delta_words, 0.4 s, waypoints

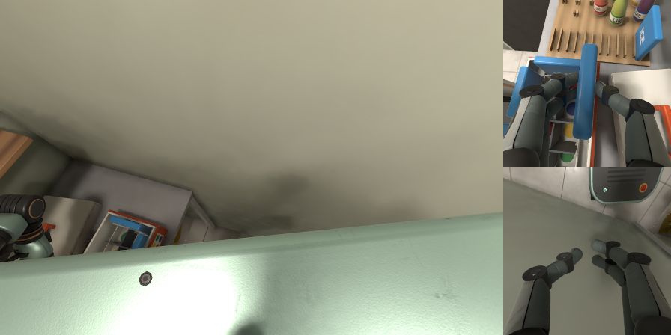R 225 832 93, -2 99 15, -99 0 -10, 12, tips 0 -15 146, 12 14 147, -12 14 147. L -589 686 -13, -12 74 -66, -97 5 23, 15, tips 0 16 144, 12 -16 146, -12 -17 146. Base. Camera 1686, 0 90 44, 100 0 0

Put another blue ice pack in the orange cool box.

R right 0 tipaway 0 open 1t500500500i500500500m500500500 L down 75 cw 1 tipleft 1 close 14t500470483i500525488m500525488 B500500500
